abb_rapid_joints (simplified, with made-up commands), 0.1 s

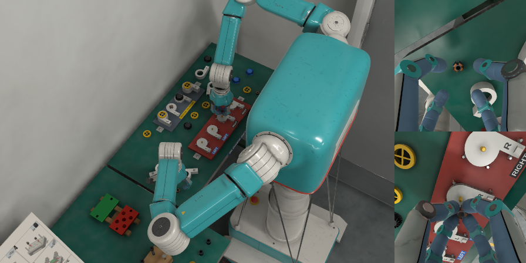R joints 103 23 -113 110 91 -49 -50, 334 -45 860, 0 0 -100, -89 46 0, 10, tips 0 -11 123, 13 0 123, 0 13 122, -11 0 122. L joints 36 68 -54 128 -114 84 77, 327 301 846, 0 -1 -100, 97 23 0, 46, tips 0 29 123, 30 0 123, 0 -30 123, -29 0 123. Torso joints 468. Base. Camera -232 948 2415, 32 -46 -83, -86 -50 -6
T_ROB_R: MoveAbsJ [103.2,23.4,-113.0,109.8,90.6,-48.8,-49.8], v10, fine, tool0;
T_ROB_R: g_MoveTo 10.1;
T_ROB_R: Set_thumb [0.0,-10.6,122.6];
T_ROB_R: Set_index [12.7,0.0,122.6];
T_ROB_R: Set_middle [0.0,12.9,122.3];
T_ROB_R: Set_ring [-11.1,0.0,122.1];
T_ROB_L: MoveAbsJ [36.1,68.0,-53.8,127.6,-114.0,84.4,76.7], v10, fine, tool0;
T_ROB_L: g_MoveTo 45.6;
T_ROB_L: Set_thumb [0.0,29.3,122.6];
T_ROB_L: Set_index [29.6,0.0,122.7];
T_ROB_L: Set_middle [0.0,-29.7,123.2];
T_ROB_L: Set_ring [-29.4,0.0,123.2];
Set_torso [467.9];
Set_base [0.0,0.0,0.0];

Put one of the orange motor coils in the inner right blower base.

T_ROB_R: MoveAbsJ [102.8,23.2,-113.1,109.4,90.4,-48.7,-50.5], v20, fine, tool0;
T_ROB_R: g_MoveTo 0.0;
T_ROB_R: Set_thumb [0.0,-4.6,119.6];
T_ROB_R: Set_index [4.6,0.0,118.6];
T_ROB_R: Set_middle [0.0,4.2,118.3];
T_ROB_R: Set_ring [-5.1,0.0,119.1];
T_ROB_L: g_MoveTo 45.3;
T_ROB_L: Set_thumb [0.0,28.6,122.6];
T_ROB_L: Set_index [28.9,0.0,122.9];
T_ROB_L: Set_middle [0.0,-28.9,123.0];
T_ROB_L: Set_ring [-28.9,0.0,123.2];
